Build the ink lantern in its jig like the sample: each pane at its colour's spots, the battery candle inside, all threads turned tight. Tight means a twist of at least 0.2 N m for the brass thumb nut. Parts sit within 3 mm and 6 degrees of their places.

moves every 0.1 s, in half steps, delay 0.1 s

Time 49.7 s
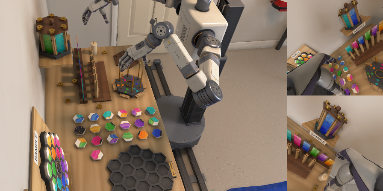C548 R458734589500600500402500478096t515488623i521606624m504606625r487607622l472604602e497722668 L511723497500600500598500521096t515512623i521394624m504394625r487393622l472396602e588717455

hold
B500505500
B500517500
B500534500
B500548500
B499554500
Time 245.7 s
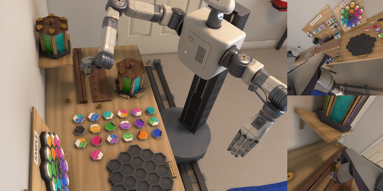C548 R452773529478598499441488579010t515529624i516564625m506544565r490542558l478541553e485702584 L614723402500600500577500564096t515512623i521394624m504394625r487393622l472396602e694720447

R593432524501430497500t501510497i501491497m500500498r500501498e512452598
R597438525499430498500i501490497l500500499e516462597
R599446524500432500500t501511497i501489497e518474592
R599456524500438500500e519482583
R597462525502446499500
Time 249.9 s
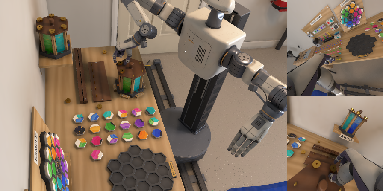C548 R495757540488598484401489503021t515521624i515572625m507543574r490541564l479538558e490691618 L614722402500600500577500564096t515512623i521394624m504394625r487393622l472396602e694720447

R500480500r500500502
R499458498l500501501
R492440490
R484434480e515472505
R478448472
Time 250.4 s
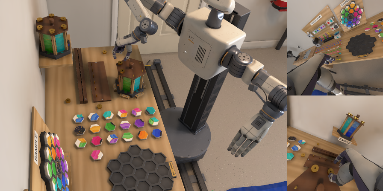C548 R494749539488598484401489503021t515521624i515572625m507543574r490541566l479539559e491689620 L614722402500600500577500564096t515512623i521394624m504394625r487393622l472396602e694720447

R479468474
R496492495
R514510520
R524516529
R520514524
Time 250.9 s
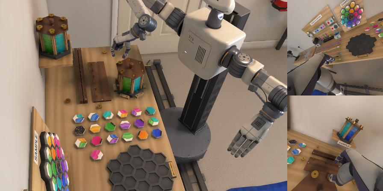C548 R493744537488598484401489503021t515521624i515572625m507543574r490541566l479539559e493686620 L614723402500600500577500564096t515512623i521394624m504394625r487393622l472396602e694720447

R511508513
hold
hold
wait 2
Rt500499500i500502500m500500501
Rt500492502i501510502m499501510
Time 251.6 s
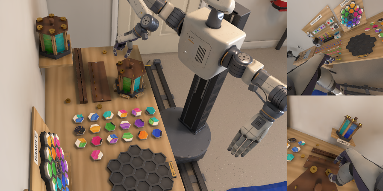C548 R495746540488598484401489503021t515521624i515572625m507543574r490541566l479539559e493687622 L614722402500600500577500564096t515512623i521394624m504394625r487393622l472396602e694720447

Rt500480502i503520502m498514535
Rt500474500i505528499m499537547
Rt500474497i506523497m500558539
Ri506514497m501545518
Rm501530503
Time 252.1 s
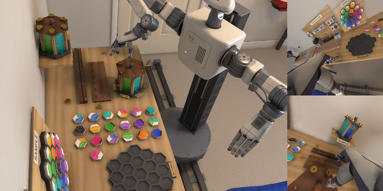C548 R495746540488598484401489503076t515496625i520600626m505575622r490541566l479539559e493687622 L614722402500600500577500564096t515512623i521394624m504394625r487393622l472396602e694720447

Rm501513499
Rm501507500
hold
hold
R488502485502478499500t500516501i500488501m500488500
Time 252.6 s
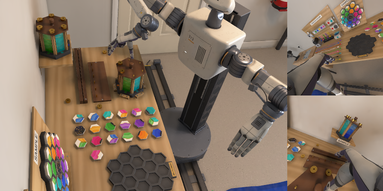C548 R495746540488598484401489503096t515488623i524606624m507606625r490541566l479539559e493687622 L614722402500600500577500564096t515512623i521394624m504394625r487393622l472396602e694720447

R478502470504456499500e501524532
R470506460506436500500t500514501i500487500m500489500e502534544
R471506458506426500500t500511500i500490500m500488500e502540549
R473510459507420502500t500514500i500488500m500488500e501546547
R475512463505418502500t500513500i500488500m500488500e504540537
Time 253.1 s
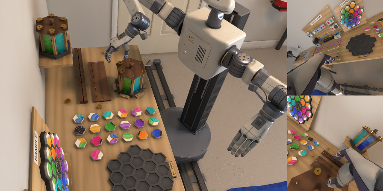C548 R490747532496599485409490460067t515507625i524588626m506590625r490541566l479539559e493693629 L614722402500600500577500564096t515512623i521394624m504394625r487393622l472396602e694720447

R477518464506418504500t500511500i500489500m500488500
R480522465506418504500t500503500
R482528464504418505500t500502500i500498500m500498500
R482530464504418505500t500501500i500496500m500496500
R482532464502418506500t500499500i500499500m500499500
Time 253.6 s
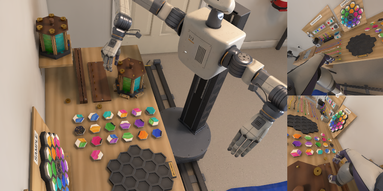C548 R485752523502600491457492410043t515518625i524576626m506577625r490541566l479539559e492701633 L614722402500600500577500564096t515512623i521394624m504394625r487393622l472396602e694720447

R483534466500420506500t500503499i500497499m500496499
R484540465501420508500t500503500i500498500m500497500e474526450
R485542467499418509500t500504500i500497500m500498500e473532442
R487544466499418509500t500507499i500496500m500497499r500500498l500500498e473536429
R485544467497418508500t500502500i500499500m500499500r500499500l501500500e474542422
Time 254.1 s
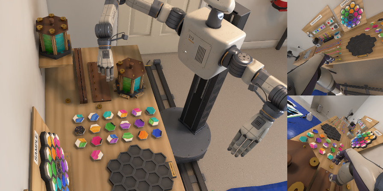C548 R481762515501600494525493403035t515522624i524572625m506573625r490541566l479539559e486707622 L614723402500600500577500564096t515512623i521394624m504394625r487393622l472396602e694720447

R486544465497418508500t500499500i500501500m500500501r500500501l500500501e477542412
R484546465497418508500m500501501e482544404
R486548465497420508500e489536393
R484550463494418507500
R482550460494418507500
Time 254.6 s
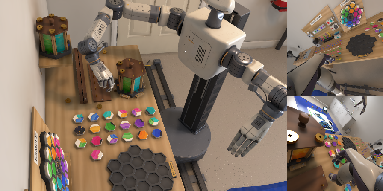C548 R478773506501600492581494442035t515522624i524572625m506572626r490541566l478539560e481717600 L614723402500600500577500564096t515512623i521394624m504394625r487393622l472396602e694720447

R480554459494420507500
R479554457493428505500
R480552459493438505500e538532372
R483542466495454504500e542522392
R487526477499472503500
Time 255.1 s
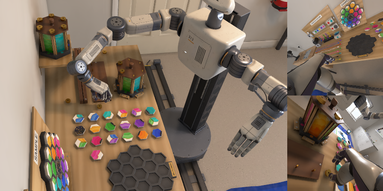C548 R474786496504599487600496500035t515522624i524572625m506572626r490541566l478539560e486727569 L614723402500600500577500564096t515512623i521394624m504394625r487393622l472396602e693720447

R492512490
R497506499501496502500
hold
hold
hold
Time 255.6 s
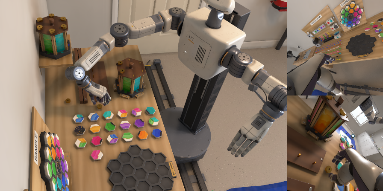C548 R472788494505599487600496508035t515522624i524572625m506572626r490541566l478539560e491729559 L614722402500600500577500564096t515512623i521394624m504394625r487393622l472396602e694720447

hold
R500510500
R498520501
R498530501
R500530500
R500526500
